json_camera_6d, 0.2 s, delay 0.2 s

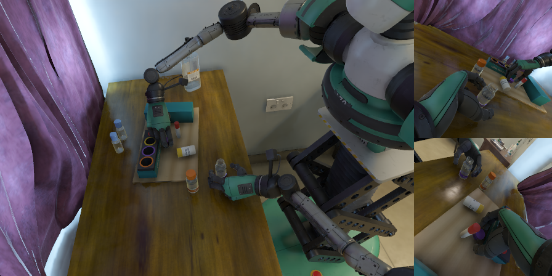R -139 1 1015, 6 69 72, 16 70 -69, 44, tips 15 15 125, 24 74 125, 6 74 125, -10 40 66, -22 39 60. L 48 102 887, -36 -27 89, 90 -35 26, 56, tips 15 -9 125, 24 -80 125, 6 -81 125, -10 -40 66, -21 -39 60. Base. Camera 1508, -6 -70 -72
{"right": {"position": [-0.139, 0.001, 1.015], "rotation": [0.986, -0.156, 0.064, 0.156, 0.705, -0.692], "gripper": 0.044, "thumb": [0.015, 0.015, 0.125], "index": [0.024, 0.074, 0.125], "middle": [0.006, 0.074, 0.125], "ring": [-0.010, 0.040, 0.066], "little": [-0.022, 0.039, 0.060]}, "left": {"position": [0.048, 0.102, 0.887], "rotation": [-0.243, -0.895, -0.375, 0.899, -0.353, 0.259], "gripper": 0.056, "thumb": [0.015, -0.009, 0.125], "index": [0.024, -0.080, 0.125], "middle": [0.006, -0.081, 0.125], "ring": [-0.010, -0.040, 0.066], "little": [-0.021, -0.039, 0.060]}, "base": [0.000, 0.000, 0.000]}

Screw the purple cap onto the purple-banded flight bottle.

{"right": {"position": [-0.139, 0.002, 1.016], "rotation": [0.986, -0.159, 0.059, 0.155, 0.708, -0.689], "gripper": 0.029, "thumb": [0.015, 0.023, 0.125], "index": [0.024, 0.066, 0.125], "middle": [0.006, 0.066, 0.125], "ring": [-0.010, 0.040, 0.065], "little": [-0.021, 0.039, 0.059]}, "left": {"position": [0.048, 0.102, 0.887], "rotation": [-0.243, -0.895, -0.375, 0.899, -0.353, 0.258], "gripper": 0.043, "thumb": [0.015, -0.016, 0.125], "index": [0.024, -0.072, 0.125], "middle": [0.006, -0.073, 0.125], "ring": [-0.010, -0.040, 0.066], "little": [-0.021, -0.039, 0.060]}, "base": [0.000, 0.000, 0.000]}
